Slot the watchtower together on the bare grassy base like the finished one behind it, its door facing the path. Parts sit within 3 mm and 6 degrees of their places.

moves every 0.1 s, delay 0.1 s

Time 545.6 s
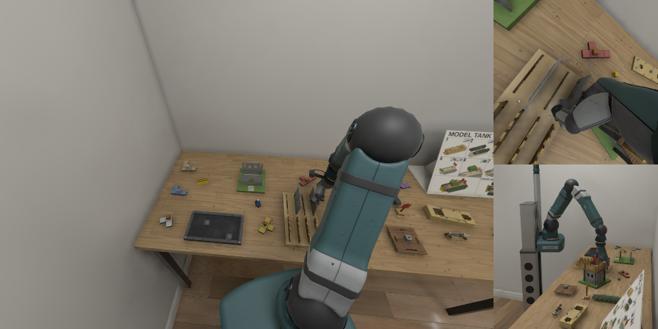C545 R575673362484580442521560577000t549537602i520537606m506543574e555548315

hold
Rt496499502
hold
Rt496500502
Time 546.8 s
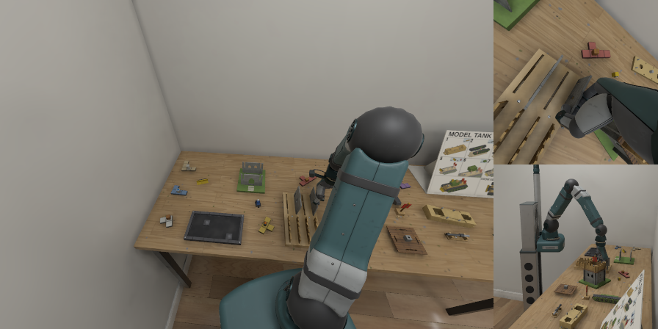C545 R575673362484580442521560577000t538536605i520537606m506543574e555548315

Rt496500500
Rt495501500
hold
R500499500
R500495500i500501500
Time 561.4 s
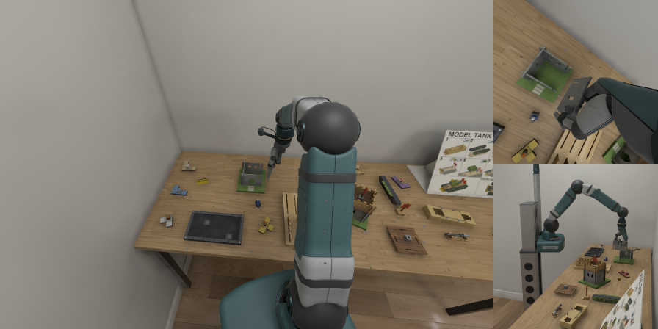C545 R527649394484579441522561576000t534537606i520541606m506543574e535549321

R479503521
R490510510
R497508503
hold
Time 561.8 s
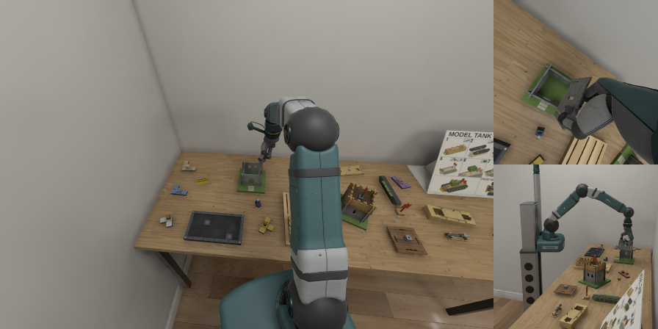C545 R519651402483579441522561576000t534537606i520541606m506543574e531556328

hold
hold
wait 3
R501500500
R503502500
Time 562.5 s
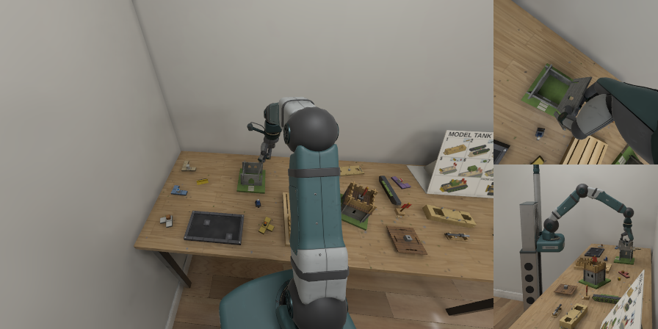C545 R519651402483579442522561576000t534537606i520541606m506543574e531556328

R504503500
R504503500501500500500
R503504500
R503504500501500500500
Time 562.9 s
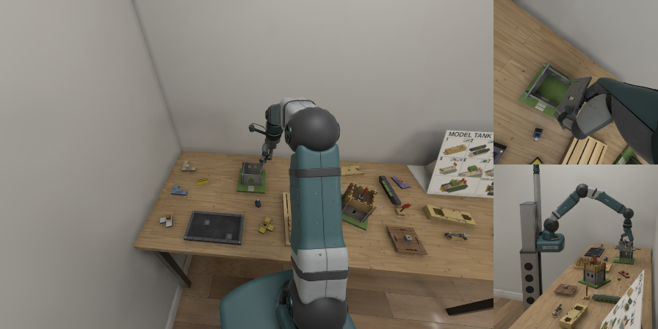C545 R521652402483580442522560577000t534537606i520541606m506543574e531556329

R502504500
R501504500
R500505500
R499506500
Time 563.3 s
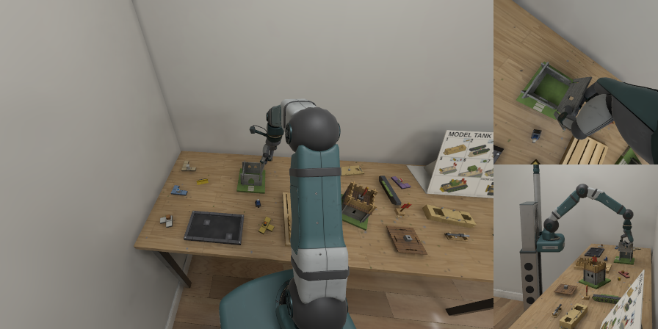C545 R522654402483580443522560577000t534537606i520541606m506543574e532556329

R499505500
R499505500
R499505500
R499505500
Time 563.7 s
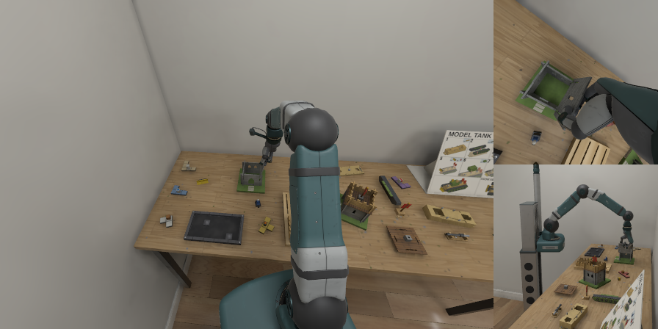C545 R521657402483580443522560577000t534537606i520541606m506543574e532557330

R499505500
R499505500
R499505500
R499505500
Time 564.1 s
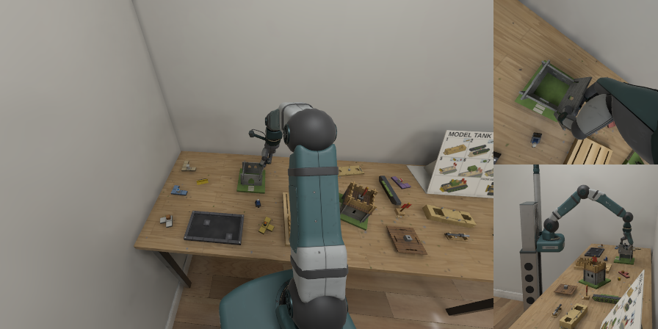C545 R521659402483580443522560577000t534537606i520541606m506543574e531558331

R499505500
R499505501
R499505501
R499505500
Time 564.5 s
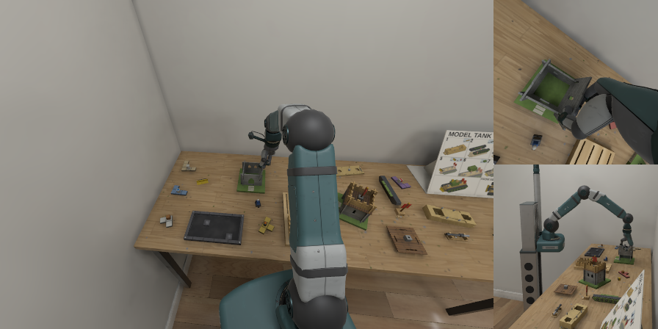C545 R520661402483580443522560577000t534537606i520541606m506543574e531559332

R500505499
R500505500
R499505500
R499504500
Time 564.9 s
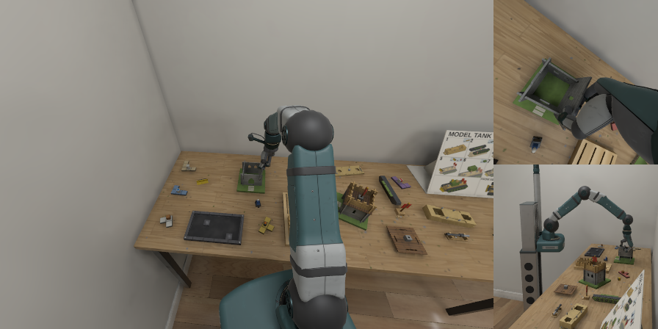C545 R520663402483580443522560577000t534537606i520541606m506543574e531560332

R499503500
R500502500
hold
hold
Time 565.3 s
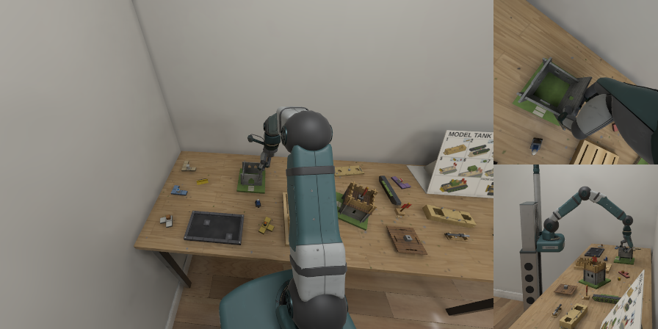C545 R520665402483580443522560577000t534537606i520541606m506543574e531560333

R500500500
R500502500
R499504500
R499506500
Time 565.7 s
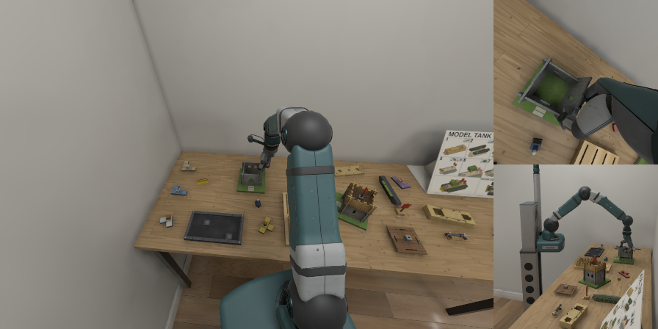C545 R520665402483580443522560577000t534537606i520540606m506543574e531560333

R499507500
R499507500
R499506500
R499506500
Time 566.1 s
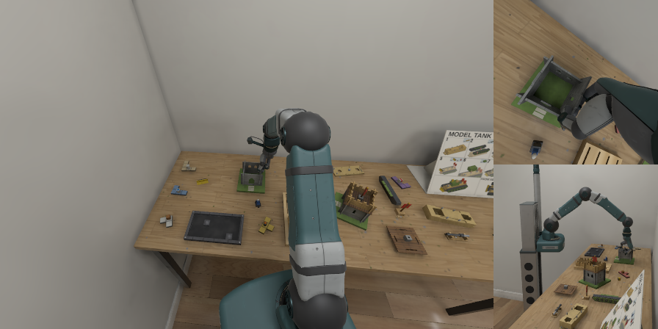C545 R519668402483580443522560577000t534537606i520540606m506543574e530561334

R499506500
R499506500
R499506500
R499506500
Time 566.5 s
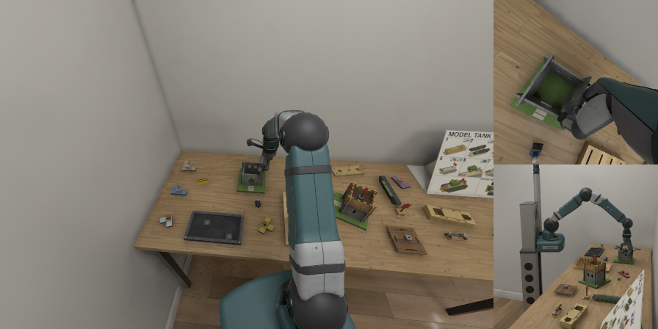C545 R519670402483580443522560577000t534537606i520540606m506543574e530562335

R499505500
R499504500
hold
R500501500
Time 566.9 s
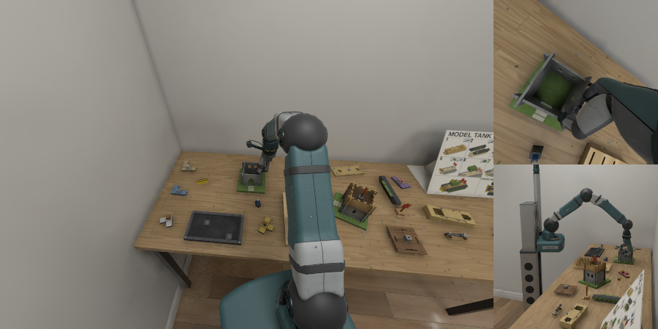C545 R519672402483580443522560577000t534537606i520540606m506543574e530563336

hold
hold
Rt504501499
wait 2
Rt504500499
